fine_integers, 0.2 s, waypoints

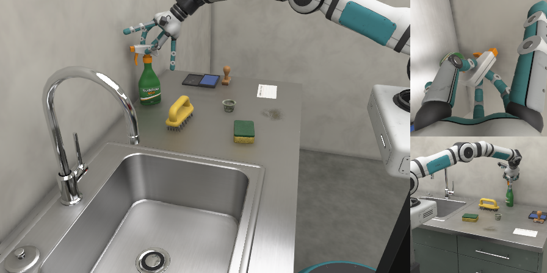R 886 -251 214, 63 31 -71, 55 -83 13, 21, tips 0 -18 146, 106 -35 135, 9 17 145, -10 16 145, -106 -35 135. Camera 396 866 607, 20 -82 -53, -97 -25 1
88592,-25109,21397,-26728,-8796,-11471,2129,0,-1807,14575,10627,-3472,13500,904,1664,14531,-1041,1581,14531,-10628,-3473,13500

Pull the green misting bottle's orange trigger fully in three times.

87262,-26274,22540,-26459,-9233,-11379,627,0,427,13100,10032,-3272,13997,61,-120,13424,13,-61,13473,-10032,-3273,13996
